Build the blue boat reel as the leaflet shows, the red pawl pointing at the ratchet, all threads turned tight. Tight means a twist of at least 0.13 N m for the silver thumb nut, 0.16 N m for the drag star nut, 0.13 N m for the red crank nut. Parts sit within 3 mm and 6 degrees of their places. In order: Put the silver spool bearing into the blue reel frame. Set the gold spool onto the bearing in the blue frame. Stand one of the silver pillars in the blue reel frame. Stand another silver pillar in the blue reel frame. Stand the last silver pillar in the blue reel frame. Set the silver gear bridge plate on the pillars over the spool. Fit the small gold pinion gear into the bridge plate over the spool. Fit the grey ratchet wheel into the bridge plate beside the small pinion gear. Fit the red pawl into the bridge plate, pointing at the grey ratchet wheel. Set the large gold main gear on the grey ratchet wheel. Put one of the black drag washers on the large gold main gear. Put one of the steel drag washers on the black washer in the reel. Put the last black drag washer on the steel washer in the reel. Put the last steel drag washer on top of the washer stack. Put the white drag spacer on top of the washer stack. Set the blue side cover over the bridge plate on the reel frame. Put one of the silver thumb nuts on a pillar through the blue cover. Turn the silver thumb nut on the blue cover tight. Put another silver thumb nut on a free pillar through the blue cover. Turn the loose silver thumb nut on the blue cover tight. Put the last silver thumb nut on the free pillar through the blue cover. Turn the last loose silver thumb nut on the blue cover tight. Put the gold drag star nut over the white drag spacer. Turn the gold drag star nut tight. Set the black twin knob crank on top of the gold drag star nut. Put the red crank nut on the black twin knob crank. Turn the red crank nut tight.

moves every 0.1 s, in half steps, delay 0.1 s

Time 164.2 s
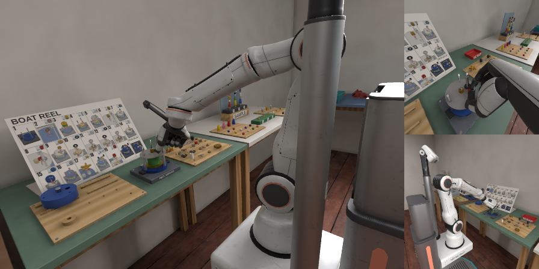C517 R451583467446583514524499597000t525553655i527578657m509562594r486559584l469558576e566496378

R502506499
hold
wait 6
Rt500502499i500499499
Rt499500500i500499500
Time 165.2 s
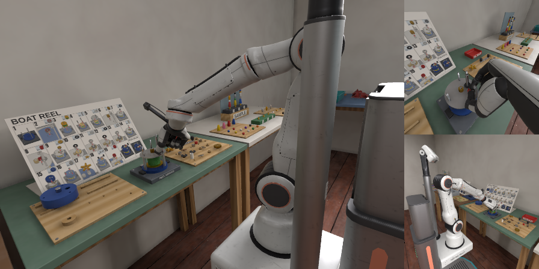C517 R451584467446583514524499597000t525553655i527578657m509562594r486559584l469558576e566496378

Rt500499500i500501500
Rt500498500i500502500
Rt501497500i500503500
Rt500497500i499505500m500500505r500499503l500498503
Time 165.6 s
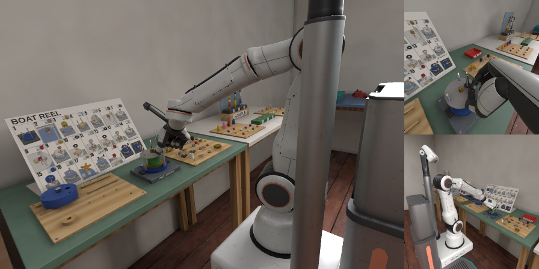C517 R451584467446583514524499597000t524552655i527579657m509562594r486559584l469558576e566496378

Rt500499500m500499508r499501505l501497504
Rm500500508r499501505l501498504
Rm500500503r500500503l501499504
Rm500500503r500500503
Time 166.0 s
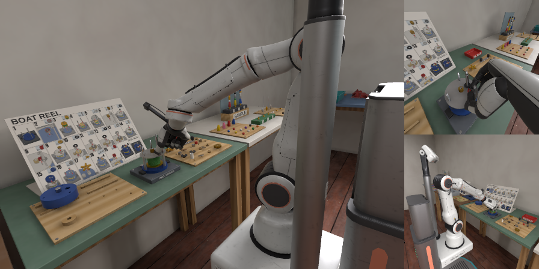C517 R451584467446583514524499597002t525550655i526584657m509562603r485560589l470555581e566496378

Rr500499502l500500503
Rr500499502
hold
Rr500499502
hold
R500492500m499501501r500499501
R500476500
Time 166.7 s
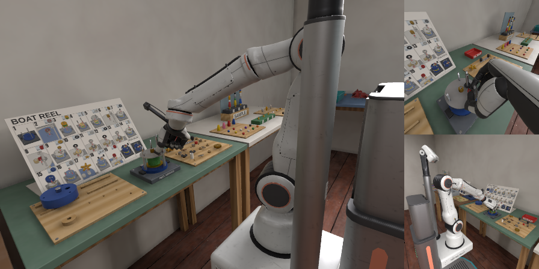C517 R451584467446583514524499597001t525550655i526584657m509561605r486558594l469555584e566496378

R502460501
R502452501
R509452508499496496500t500494500i499505499
R523466520498488492500t499488501i498510499
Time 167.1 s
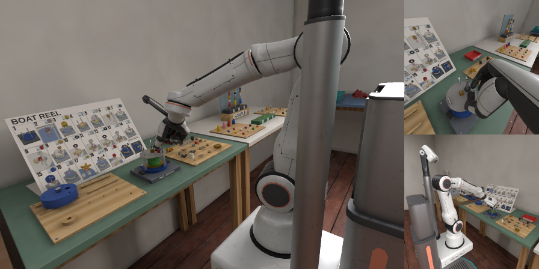C517 R451575467446583514524499597002t525550655i526584657m508562605r486557594l469555584e569497376

R533480534500482492500t499486500i498513499
R541490540499478490500i499509500
R544498541501478489500t500495500
R546500542501478489500t500499500
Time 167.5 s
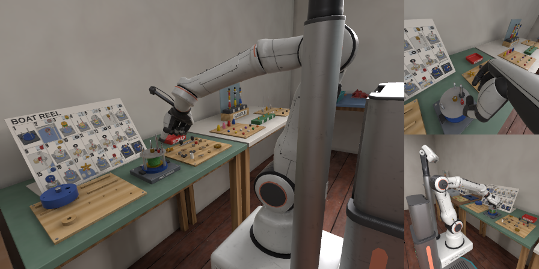C517 R459572474451587505510500600023t523536655i524598656m508562606r486557594l469555584e568497371

R548506542500476487500
R547508544502476487500
R546510542502476487500
R546510542502476487500
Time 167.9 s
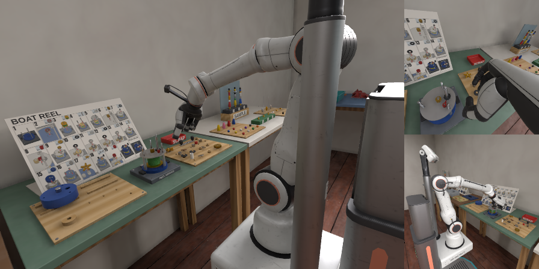C517 R469574483458591497492499600024t523535655i524598656m508562606r486557594l469555584e562497371

R549512544505476488500
R549514544505474488500
R552518547506472486500
R557522552508470485500
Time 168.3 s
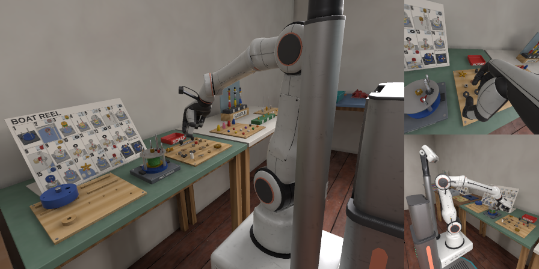C517 R480577492467594492472499596024t524535655i524598656m508562606r486557594l469555584e556495376

R563526556507466483500
R569528561509464483500
R574532563512462484500
R575536563514460483500
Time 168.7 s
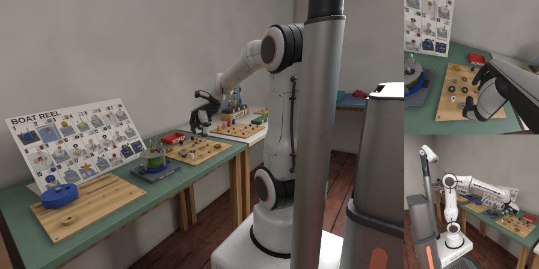C517 R494583505481598491448498585024t523535655i524598656m508562606r486557594l469555584e551495390

R572538560514462483500
R570542558514464485500
R564542552514468490500
R546536536510478493500
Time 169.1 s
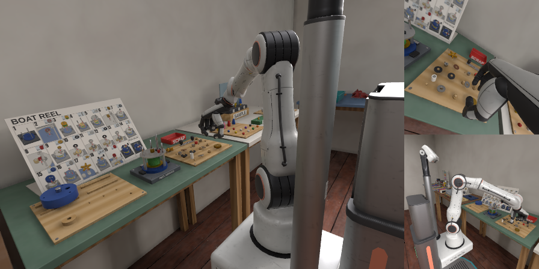C517 R511592518493600497426497567024t523535655i524598656m508562606r486557594l469555584e550497406

R527528521507486494500
R511514507
hold
R499496498502500499500
